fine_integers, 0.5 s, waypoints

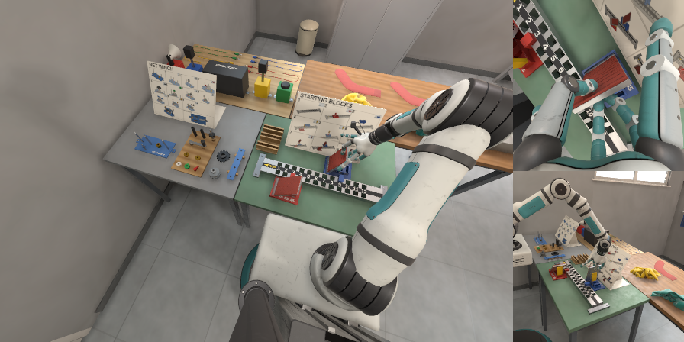R 604 -67 149, 0 36 -93, 2 -93 -36, 14, tips 0 -16 146, 99 -32 141, 8 12 145, -8 12 146, -100 -33 140. Base. Camera 5 204 926, 44 13 -89, 29 -96 0
60428,-6661,14919,-27742,-220,-49,1376,0,-1589,14614,9872,-3226,14082,795,1198,14546,-824,1178,14587,-9951,-3257,14023,0,0,0

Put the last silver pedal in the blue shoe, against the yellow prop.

59695,-7566,19615,-28096,-227,-58,3886,0,-2858,14630,10372,-3426,13682,1696,2326,14678,-1809,2485,14631,-10851,-3557,13323,-1,-1,1
